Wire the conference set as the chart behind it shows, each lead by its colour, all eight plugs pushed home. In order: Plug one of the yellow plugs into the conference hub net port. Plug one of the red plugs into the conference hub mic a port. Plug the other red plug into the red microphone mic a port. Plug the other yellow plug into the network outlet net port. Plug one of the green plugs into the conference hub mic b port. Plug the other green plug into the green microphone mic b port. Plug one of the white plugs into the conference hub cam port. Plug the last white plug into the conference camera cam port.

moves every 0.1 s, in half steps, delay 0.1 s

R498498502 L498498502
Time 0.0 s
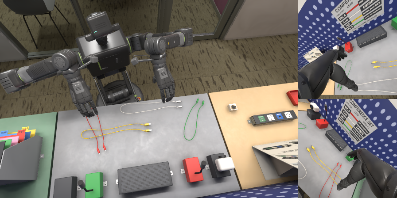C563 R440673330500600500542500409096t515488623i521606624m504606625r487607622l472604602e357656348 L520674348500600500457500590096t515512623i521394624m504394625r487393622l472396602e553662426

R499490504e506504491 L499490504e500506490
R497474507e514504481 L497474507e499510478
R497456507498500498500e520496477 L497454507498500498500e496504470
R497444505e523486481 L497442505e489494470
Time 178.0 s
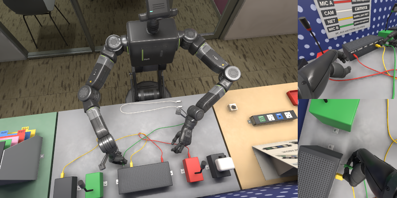C563 R475750271572564472433574496001t518535606i519557607m506545562r490543556l478542550e423706357 L544740298450584477501527596023t517453622i521415626m503415625r491467567l481466560e623696388

R502498491
R502496491
R502498491
R502496491t501506498i501494498
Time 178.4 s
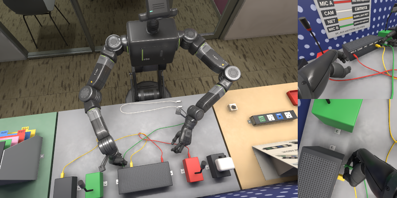C563 R475750269572564472433574496001t518535606i519557607m506545562r490543556l478542550e425705356 L544740298450584477501527596023t517453622i521415626m503415625r491467567l481466560e623696388

R503498493t501507497i501493497
Rt502508496i501492496
Rt503509496i502491495
Rt503510495i502490494
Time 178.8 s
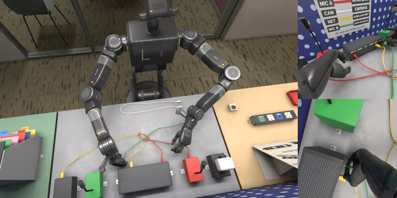C563 R475750268572564472433574496000t517535606i518557608m506545562r490543556l478542550e426705355 L544740298450584477501527596023t517453622i521415626m503415625r491467567l481466560e623696388

Ri502489494
hold
R498496502
hold
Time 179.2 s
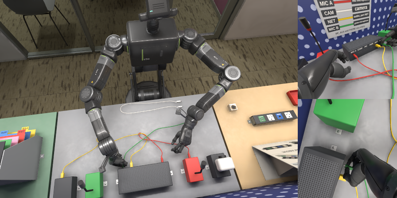C563 R475750268572564472433574496000t517535606i519556608m506545562r490543556l478542550e427705355 L544740298450584477501527596023t517453622i521415626m503415625r491467567l481466560e623696388

R500496502
R500496500
R498496498
hold
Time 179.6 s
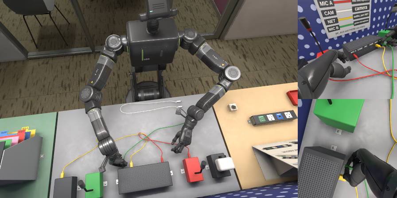C563 R475750268572564472433574496000t517535606i519556608m506545562r490543556l478542550e426705355 L544740298450584477501527596023t517453622i521415626m503415625r491467567l481466560e623696388

R499498496
hold
hold
hold
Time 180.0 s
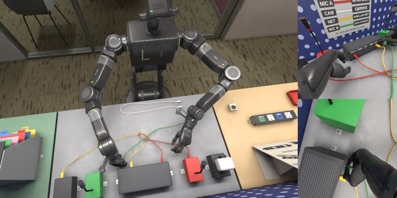C563 R475750268572564472433574496000t517535606i519556608m506545562r490543556l478542550e427705355 L544740298450584477501527596023t517453622i521415626m503415625r491467567l481466560e623696388

hold
Rt502506497i501495497
Rt501500500i500499500
Rt500499500i500501500
Rt500498500i500502500
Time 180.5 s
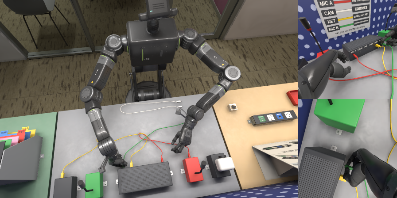C563 R475750267572564472433574496001t517535606i518556608m506545562r490543556l478542550e427705355 L544740298450584477501527596023t517453622i521415626m503415625r491467567l481466560e623696388

Rt500497500i500502500
Rt500497500i500503500
Rt500496500i499504500
Rt500499500i499504499m500499505r500499502l500499501
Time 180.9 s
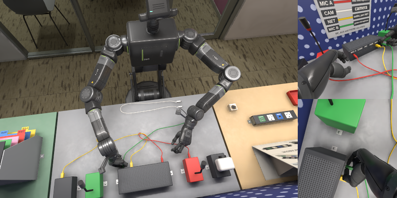C563 R475750267572564472433574496006t517531606i518559608m506545562r490543556l478542550e427705355 L544740298450584477501527596023t517453622i521415626m503415625r491467567l481466560e623696388

Rm500499506r500498506l501498505
Rm500500506r500499505l500498504
R500498508i500501500m500500506r500499503l501498506
R497498517m500500505r500498504
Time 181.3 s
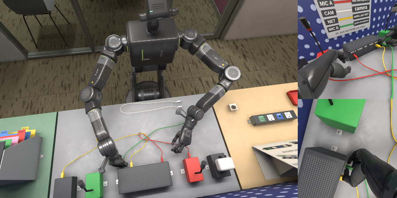C563 R475750267572564472433574496008t517531606i518563607m506544568r490541561l478540555e427704355 L544740298450584477501527596023t517453622i521415626m503415625r491467567l481466560e623696388

R497498523m500499504l501500504
R497496523m500500502l500500502
R497498523m500500502r500500502
R498498521
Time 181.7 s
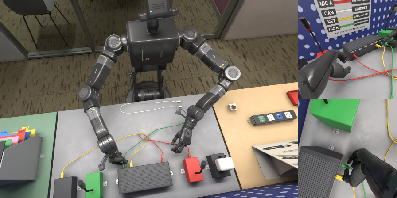C563 R474750271572564472433574496008t517531606i518564608m506544573r490539564l479539559e423705357 L544740298450584477501527596023t517453622i521415626m503415625r491467567l481466560e623696388

R497498517r500501501
hold
hold
hold
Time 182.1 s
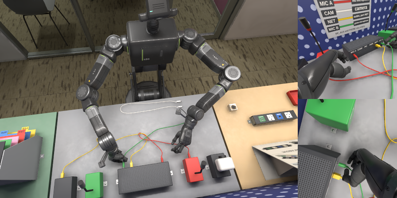C563 R474750273572564472433574496008t517531606i518564608m506544574r490540566l479539559e421706358 L544740298450584477501527596023t517453622i521415626m503415625r491467567l481466560e623696388

hold
hold
R501496504
R503496503
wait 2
Rt500505500i500495500
R500496500
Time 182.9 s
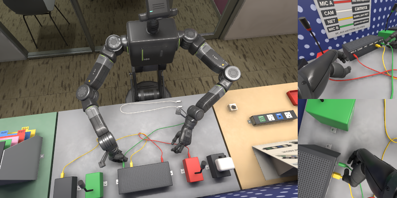C563 R474750273572564472433574496008t517531606i518563608m506544574r490540566l479539559e421706358 L544740298450584477501527596023t517453622i521415626m503415625r491467567l481466560e623696388

hold
Ri501495500
R500498502i501495500
Rt501501500i501495500
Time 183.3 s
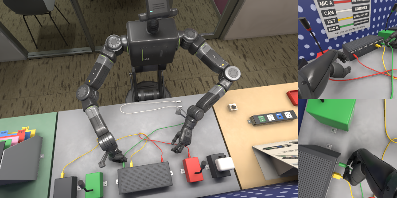C563 R474750273572564472433574496000t517536606i519557608m506544574r490540566l479539559e421706358 L544740298450584477501527596023t517453622i521415626m503415625r491467567l481466560e623696388

Rt501498500i500499500
Rt501503498i500496497m500500499r500500499
Rt501507496i501493495m500500497r500500497l501501498
Rt501510495i502491494
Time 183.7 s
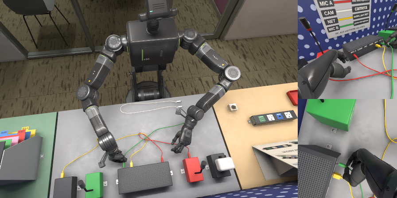C563 R474750273572564472433574496000t518535606i519556608m506544574r490540565l479539559e421706358 L544740298450584477501527596023t517453622i521415626m503415625r491467567l481466560e623696388

Rm500500497r500500497l501501497
Rt501511495i502489494m500500497r500500497
R502498500m500500497l500500498
Rt501511494m500500497r500500497l500500498
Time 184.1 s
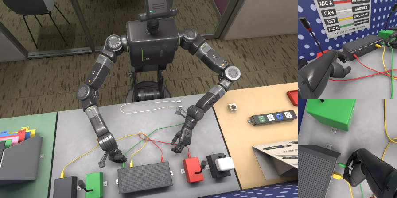C563 R474750273572564472433574496000t518535606i519556608m506544570r491540561l479540556e421706358 L544740298450584477501527596023t517453622i521415626m503415625r491467567l481466560e623696388

R502496498
Ri502489493m500500497r500501497l500501498
hold
Rm500500497l500501498
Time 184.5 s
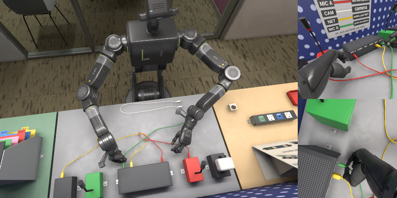C563 R474750273572564472433574496000t517535606i519556608m506544567r491540559l479540554e421706358 L544740298450584477501527596023t517453622i521415626m503415625r491467567l481466560e623696388

Rm500500497r499501498l500501498
hold
hold
R503496495m500501499r500502499
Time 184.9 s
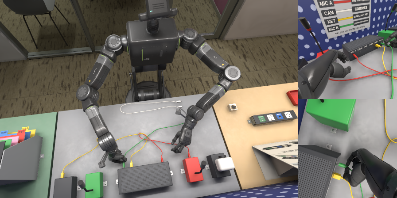C563 R474750273572564472433574496000t517535606i520556609m506544563r490542556l478542551e421706358 L544740298450584477501527596023t517453622i521415626m503415625r491467567l481466560e623696388

R503496493
R502494491
R502494491
R504494489
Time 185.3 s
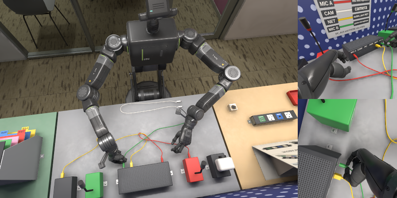C563 R474750272572564472433574496000t516535606i520556609m506545562r490543556l478542551e422706358 L544740298450584477501527596023t517453622i521415626m503415625r491467567l481466560e623696388

R504494489
R502494489
R502494491
R503496493
